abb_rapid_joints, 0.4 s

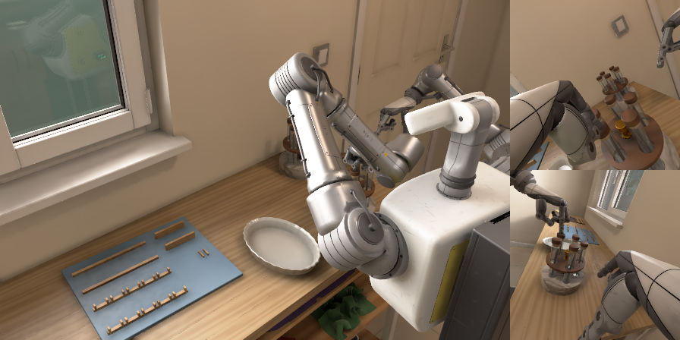R joints 38 64 -5 94 119 -96 -28, 557 -367 1026, -24 28 -93, 35 92 19, 73, tips 9 -10 133, 16 112 134, 7 47 80, -11 43 71. L joints 125 19 -99 138 61 -96 157, 446 -115 1046, 36 -6 -93, -93 -13 -35, 0, tips 22 -48 87, 18 -56 136, 6 -47 80, -11 -43 71. Torso joints 669. Base. Camera -424 741 1799, 73 -42 -54, -50 -86 -1
T_ROB_R: MoveAbsJ [37.5,64.4,-5.1,94.3,119.0,-95.9,-28.4], vmax, fine, tool0;
T_ROB_R: g_MoveTo 73.0;
T_ROB_R: Set_thumb [8.8,-10.0,132.9];
T_ROB_R: Set_index [16.0,111.7,134.2];
T_ROB_R: Set_middle [7.1,46.6,79.6];
T_ROB_R: Set_ring [-10.6,43.3,71.0];
T_ROB_L: MoveAbsJ [124.9,19.2,-99.3,137.9,61.4,-95.9,157.5], vmax, fine, tool0;
T_ROB_L: g_MoveTo 0.0;
T_ROB_L: Set_thumb [22.5,-47.6,87.0];
T_ROB_L: Set_index [17.8,-55.9,135.8];
T_ROB_L: Set_middle [6.3,-47.4,80.0];
T_ROB_L: Set_ring [-10.8,-43.2,71.3];
Set_torso [668.8];
Set_base [0.0,0.0,0.0];

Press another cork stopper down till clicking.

T_ROB_R: MoveAbsJ [37.8,64.4,-5.2,94.1,119.0,-96.0,-28.3], vmax, fine, tool0;
T_ROB_R: Set_thumb [8.3,-10.0,132.9];
T_ROB_R: Set_index [16.0,111.9,134.1];
T_ROB_R: Set_middle [7.1,46.1,79.5];
T_ROB_R: Set_ring [-10.6,43.3,71.1];
T_ROB_L: MoveAbsJ [124.6,19.6,-99.7,137.4,61.9,-94.2,156.6], vmax, fine, tool0;
T_ROB_L: Set_thumb [22.6,-47.5,87.7];
T_ROB_L: Set_index [19.0,-48.8,133.7];
T_ROB_L: Set_middle [6.3,-47.4,79.9];
T_ROB_L: Set_ring [-11.0,-43.5,71.9];
Set_torso [667.5];
Set_base [0.3,0.0,0.0];
